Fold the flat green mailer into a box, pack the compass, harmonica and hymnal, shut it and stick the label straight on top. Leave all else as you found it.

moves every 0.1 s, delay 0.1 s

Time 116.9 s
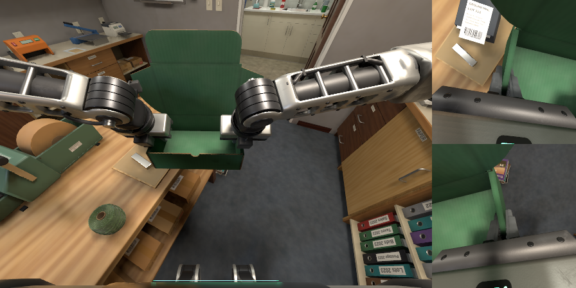C549 R517584324500588547600501499009e588522300 L460584326500588547600500499009e394513281 E500549

hold
hold
B500500504
B500500511
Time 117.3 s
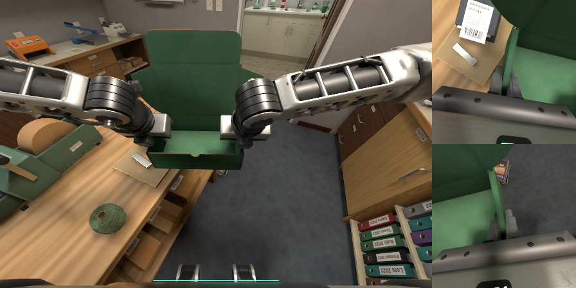C549 R517584324500588547600501499009e588522300 L460584326500588547600500499009e394513281 E500549

B500500520
R499500500 L499500500 B500500529
B500500538
B500500547
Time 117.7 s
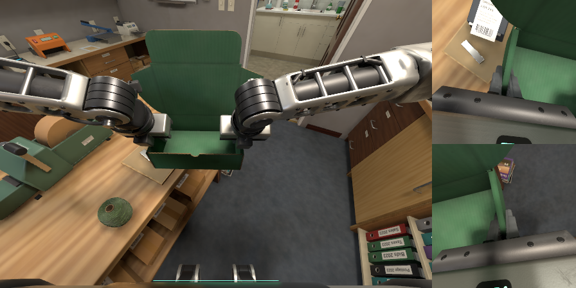C549 R517584324500588547600500499009e589522298 L460584326500588547600500499009e395513282 E500549

B500500554
B501500560
L499499499 B501500566
R499500500 B500500571
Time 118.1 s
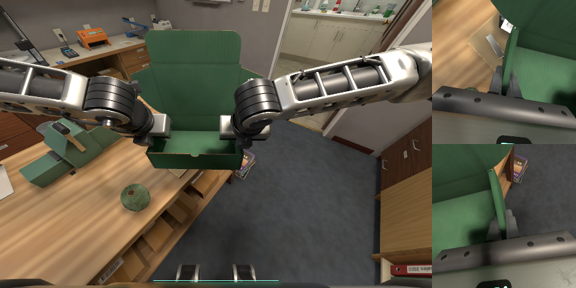C549 R517584324500588547600500499009e590522298 L460584326501588547600500499009e395513283 E500549

L499500499500500500500 B500500575
B500500578
R500500501500500500500 B500500580
B500500580
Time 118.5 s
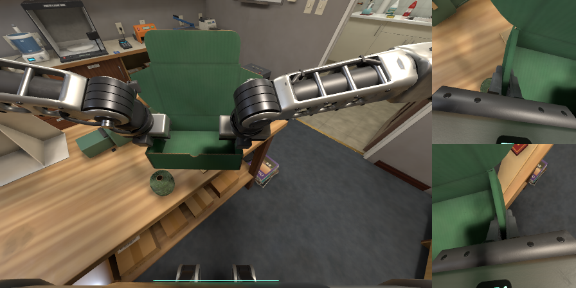C549 R517584324500588547600500499009e590522297 L459584325500588547600500499009e395513284 E500549

B500500580
B500500579
B501500576
B501500572
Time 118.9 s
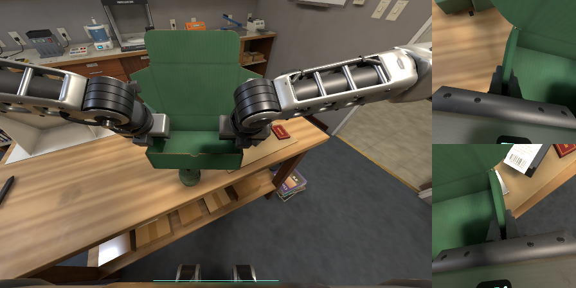C549 R517584324500588547600500499009e590522297 L459584326500588547600500499009e395513283 E500549

R501500500 B500500568
L501499500 B500500563
B500500556
B500500549
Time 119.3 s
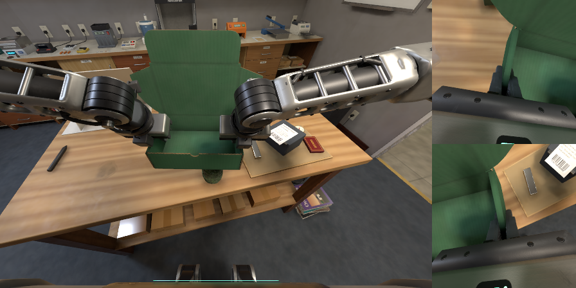C549 R517584324500588547600500499009e590522298 L459584326500588547600500499009e395513283 E500549

B500500541
B500500533
R501500500 L501500500 B500500524
B500500515
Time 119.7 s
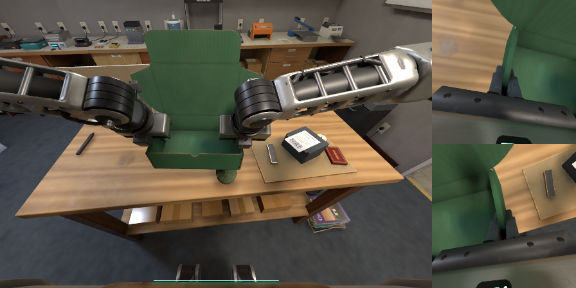C549 R517584324500588547600500499009e589522299 L460584326500588547600500499009e394513282 E500549

R501500500 L501500500
R501500500
hold
hold
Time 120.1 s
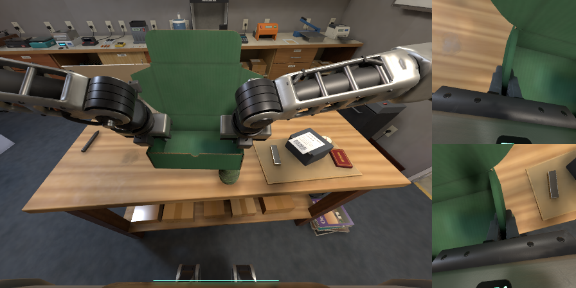C549 R517584324500588547600501499009e588522300 L460584326500588547600500499009e394513281 E500549

L500500500
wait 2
E491499
E468496
E438493
E418490
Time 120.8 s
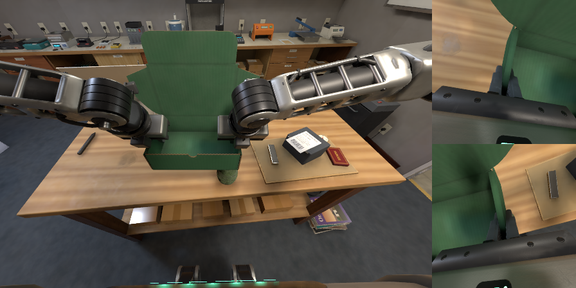C549 R514584325498588547600501503009e585522303 L456584324499588547600500503009e392513276 E498548

E417490
E439493
hold
hold
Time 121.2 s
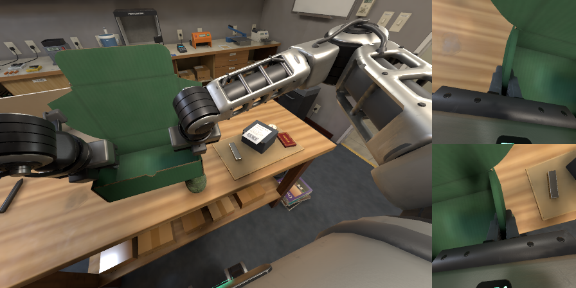C547 R482585323483588544593501536009e557523326 L428585303483588544593500536009e383514237 E479546

hold
hold
hold
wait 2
B500500505
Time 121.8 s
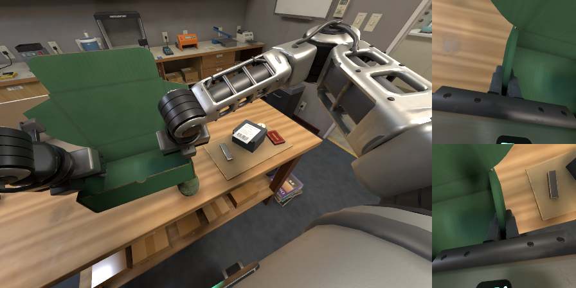C547 R477585322481588543592501540009e552523329 L424585300481588543592500540009e382514232 E476546

B500500517
B500500532
R499500499 L499500499 B500500546
B500500557
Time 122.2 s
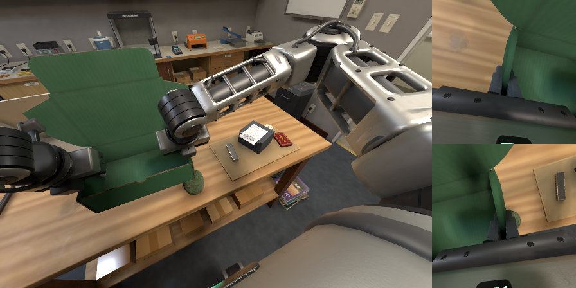C547 R477585322481588543592501540009e552523328 L424585299481588543592500540009e382514231 E476546

R499500500 L499500499 B500500565
B500500569
B500500570
R500500500 B500500567
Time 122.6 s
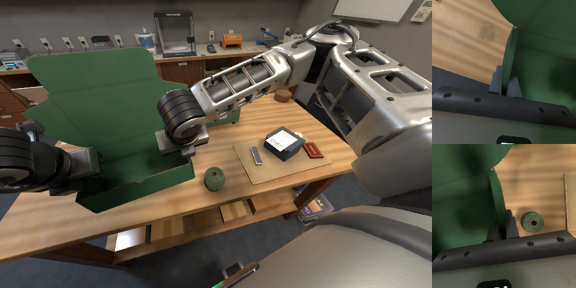C547 R477585322481588543592501540009e552523329 L424585299481588543592500540009e382514231 E476546

B500500561
B500500552
L501499500 B500500541
B500500526
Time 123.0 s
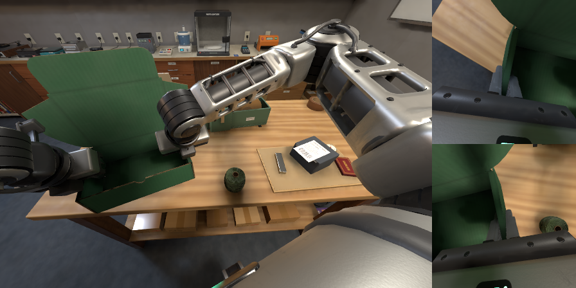C547 R477585322481588543592500540009e553523328 L424585299481588543592500540009e383514233 E476546

R501500501 B500500511
R502500501 L502500501
hold
hold
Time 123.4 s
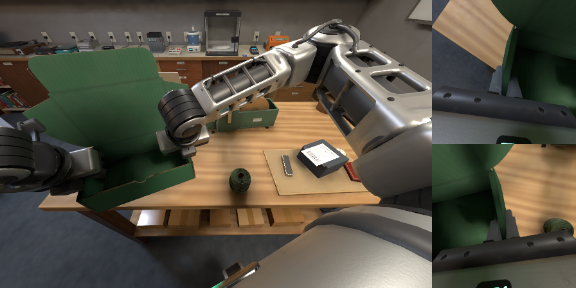C547 R477585322481588543592501540009e552523328 L424585299481588543592500540009e382514232 E476546

hold
R502517514 L502516513
R503533528 L504533526500500500500
R504541534500499500500 L505540531500499500500
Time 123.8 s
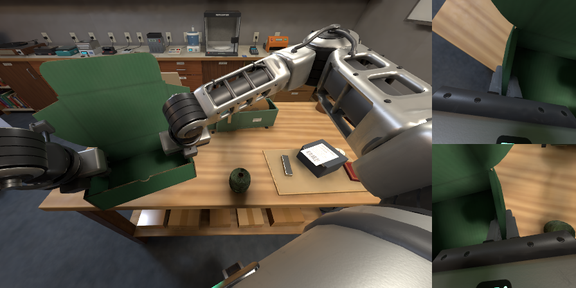C546 R478590326481588543591501540009e553525329 L425590304481588543591500540009e383516235 E476546

R504539533 L505539530e514520533
R505539531501500499500 L505539529e515520531
R504540530 L505540528e515525527
R503544524 L503544521e514528522
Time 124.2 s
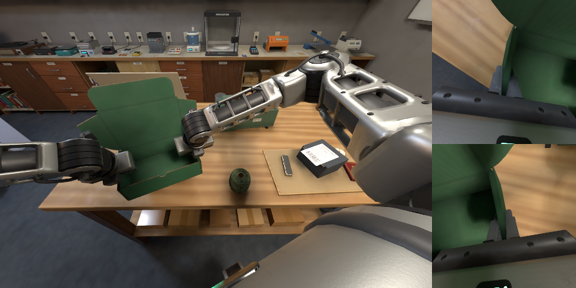C547 R479608340480588542591501542009e557535329 L426608317480589542591500542009e389525249 E476546

R503544515 L502544513e511527516
R502532507 L502533505501501500500
R501519502501500499519 L501520500501500500519
R500507501 L500508499
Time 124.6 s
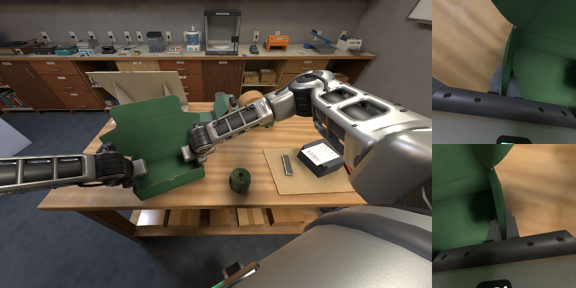C547 R480624346480588543590500543021e556544328 L427624322480588542590500543021e394536257 E476546

R500502499 L500502499500501500500
R500500499
hold
hold
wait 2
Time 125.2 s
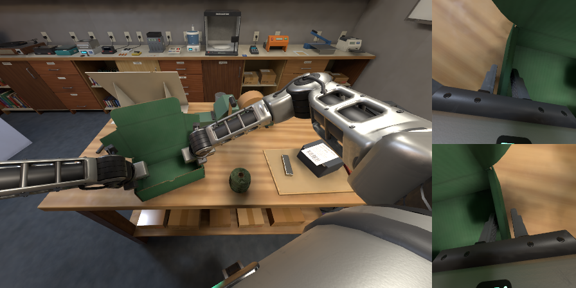C547 R480625346480588543591500542028e555544328 L427625321480588543591500542028e394537257 E476546

R501499500 L500499500
hold
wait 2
R504481491 L504481491
R510462481499501500510 L507462482500501500500
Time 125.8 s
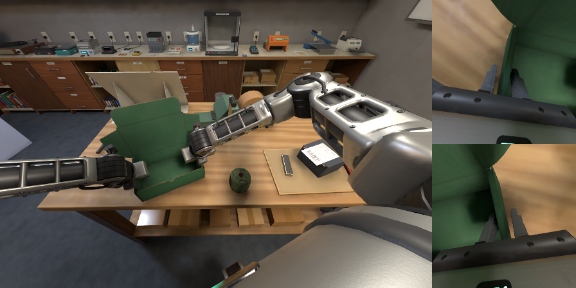C547 R480624346480588543591500542028e555544328 L427624321480588543591500542028e394536257 E476546

R518457476495503499500 L504453481498506500500e487467482
R527463476489505497531 L497455485495512500500e488464479
R539473478482508494500 L487459493491519500500
R548482478476511492515 L479463498488526500500
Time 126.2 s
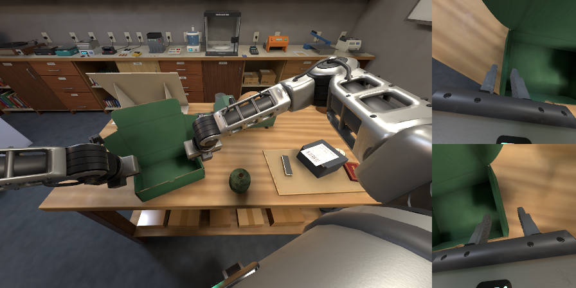C547 R488609337484592537592501538061e564536328 L428607314484590542594501533028e389525249 E476546

R552486481477512493500 L476463501488529499500
R553488487480513494500 L477463502489530499503
R556492495485514496500 L480460506493532498500
R558496504492515498500 L484458510498534495504
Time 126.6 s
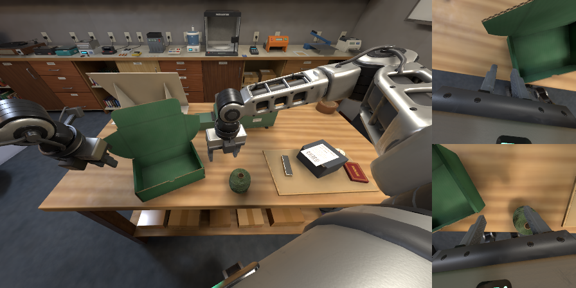C547 R510602329497600507598501521076e582531323 L419591314499596529600503492031e385516239 E476546

R559499509497515498500 L490457515504535492500
R558500512499515499503 L497458520509534490505
R558500513499514499500 L502460523513532487500
R559500513499514499500 L505461524515530485504
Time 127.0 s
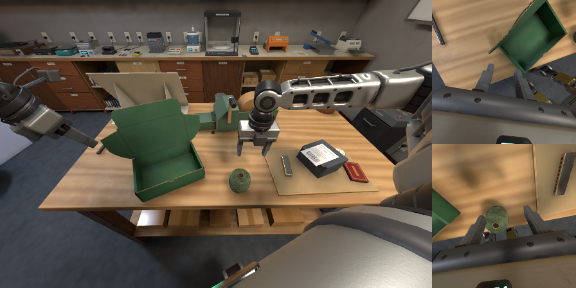C547 R535601333499600500600501498079e602533309 L414572320524593528583495445040e383517235 E476546

R558500513500515500500 L506461524517529485500
R558500514500515500500 L507461524517529485500
R558500513500514499500 L506472517513521489500
R558501513500514499500e513505472 L503489508506509495500
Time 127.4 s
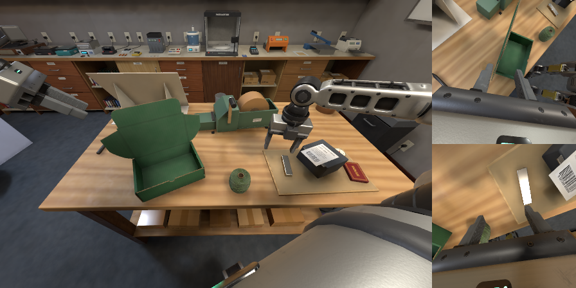C547 R561601339499600500597501476079e615534293 L416554331557576530549497413044e385522243 E476546

R558500513500515499500e510506476 L500498501502502499500
R558499513500515500500e508506480 L500500500e500497499
R558500513500515500500
R557501513501515499500
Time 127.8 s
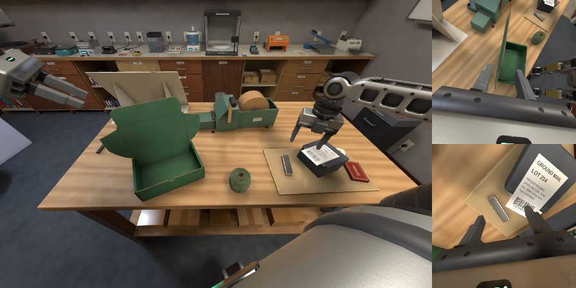C547 R586600345499600499590500455079e621536282 L417550333563572529542500409044e387522245 E476546

R557500514501514499500
R557500514500514499500
R558501514500515499500
R558502514500515499500 L500500500
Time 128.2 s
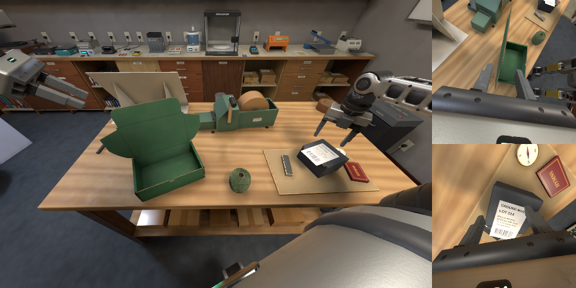C547 R612600351499600500577500437079e622536280 L417550333563572529542500409044e387522245 E476546

R553512512500515499500
R546526509500515500500
R533525507501511499500
R515512504
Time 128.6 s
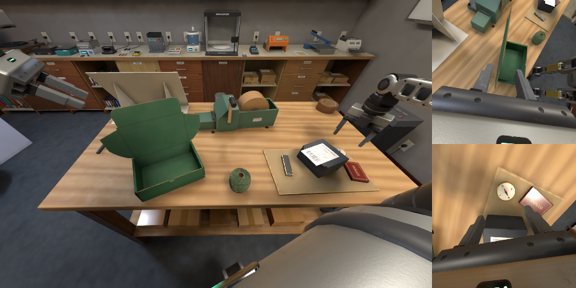C547 R635606356499600499561500420079e618535288 L417550333563572529542500409044e387522245 E476546

R502502501500501499500
hold
R499501501500500500497
R500511502
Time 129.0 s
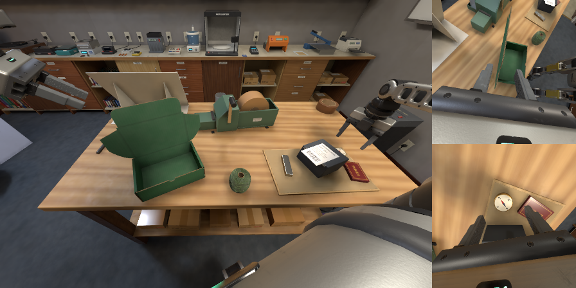C547 R639609357500600500557500418079e617536291 L417550333563572529542500409044e387522245 E476546

R500526503
R501532503500500499500
R501529502
R500525501
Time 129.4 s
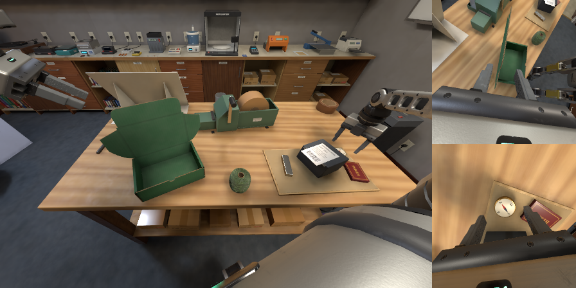C547 R639618358500600500557500418076e614537295 L417550333563572529542500409044e387522245 E476546

R500522500
R500515500
R500506500
R500501500
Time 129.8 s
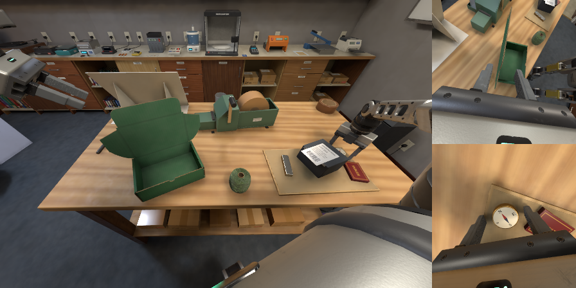C547 R639627358500600500557500418076e611541299 L417550333563572529542500409044e387522245 E476546

R500500500500500500471
hold
hold
R500500500500500500494
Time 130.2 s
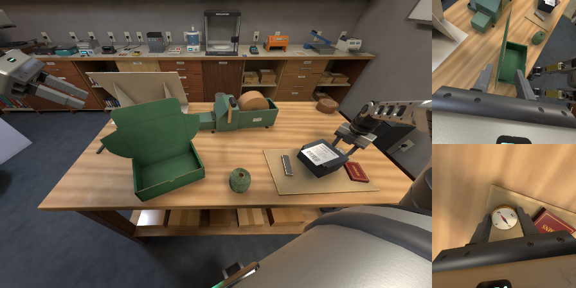C547 R639628358500600500557500418051e610541300 L417550333563572529542500409044e387522245 E476546

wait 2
R500477500
R499454500
R497445499
R491449498
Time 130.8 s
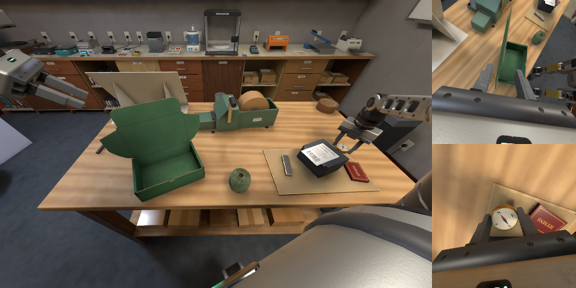C547 R639618358500600500557500418051e614537295 L417550333563572529542500409044e387522245 E476546

R475461494
R457473490500501500500
R445486488500502500500
R440495487e505504486 Le500499500
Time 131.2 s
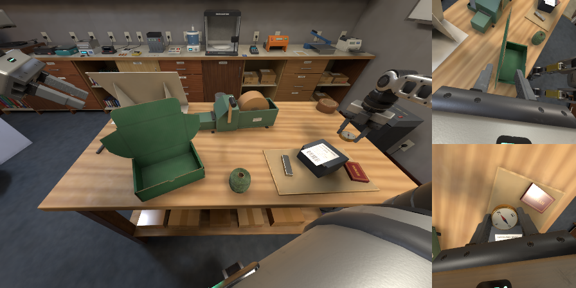C547 R625600355501600501556500417051e621535282 L417550333563572529542500409044e387522245 E476546

R438500486499501501500
R437500486499502501500
R436501486
R436501486500501501500
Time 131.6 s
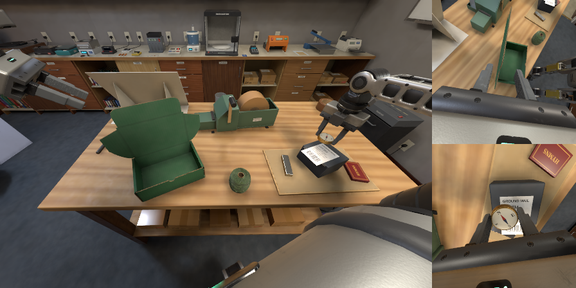C547 R602599349501600500554500416051e621536280 L417550333563572529542500409044e387522245 E476546

R437501486500501501500
R437500486499501501500
R437500486499502501500
R437500486
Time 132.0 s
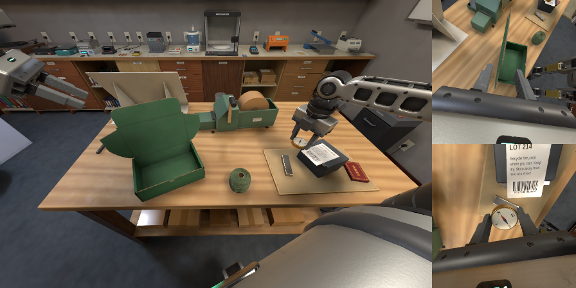C547 R575599343501600501553500415051e619535287 L417550333563572529542500409044e387522245 E476546

R438500486500501500500e479494535 Le500500500
R438500486500501500500e473491538
R438500487500502501500
R439501486
